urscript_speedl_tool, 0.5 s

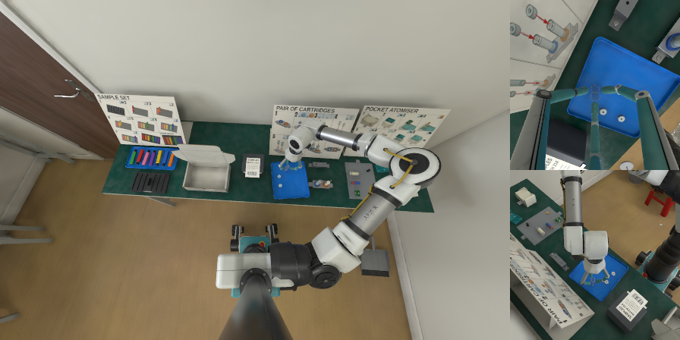R 181 892 365, 0 100 0, -5 0 -100, 30, tips 0 -21 199, 19 10 199, -18 10 199. Base. Camera 940, 0 93 36, 100 0 0

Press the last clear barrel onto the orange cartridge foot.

speedl(in_tool([-0.001, 0.000, 0.010, 0.00, 0.00, 0.00]), a=5)
rq_move(216)
set_thumb([0.000, 0.003, 0.000])
set_index([-0.004, -0.002, 0.000])
set_middle([0.003, -0.003, 0.000])
set_base([0.000, 0.000, 0.000])
